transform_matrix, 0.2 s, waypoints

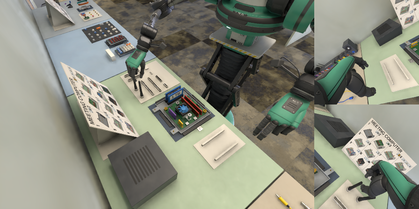R 519 -230 149, 8 1 -100, 99 9 8, 13, tips 15 27 124, 15 66 125, 6 44 74, -10 40 66, -21 39 60. L 413 329 212, 0 -1 -100, -100 1 0, 68, tips 15 -5 125, 23 -88 126, 6 -89 126, -10 -40 66, -21 -39 59. Base. Camera 846 295 703, -39 -47 -79, -72 69 -5
right matrix: -0.087 0.993 0.080 0.519 0.996 0.087 0.006 -0.230 -0.001 0.080 -0.997 0.149; gripper: 0.013; thumb: 0.015 0.027 0.124; index: 0.015 0.066 0.125; middle: 0.006 0.044 0.074; ring: -0.010 0.040 0.066; little: -0.021 0.039 0.060
left matrix: -0.013 -1.000 0.004 0.413 -1.000 0.013 -0.007 0.329 0.007 -0.004 -1.000 0.212; gripper: 0.068; thumb: 0.015 -0.005 0.125; index: 0.023 -0.088 0.126; middle: 0.006 -0.089 0.126; ring: -0.010 -0.040 0.066; little: -0.021 -0.039 0.059
base: 0.000 0.000 0.000

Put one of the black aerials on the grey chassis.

right matrix: -0.087 0.993 0.080 0.518 0.996 0.087 0.006 -0.229 -0.001 0.080 -0.997 0.146; index: 0.015 0.067 0.125; little: -0.021 0.039 0.059
left matrix: -0.013 -1.000 0.004 0.413 -1.000 0.013 -0.007 0.328 0.007 -0.004 -1.000 0.212; ring: -0.010 -0.040 0.065
base: 0.000 0.000 0.001
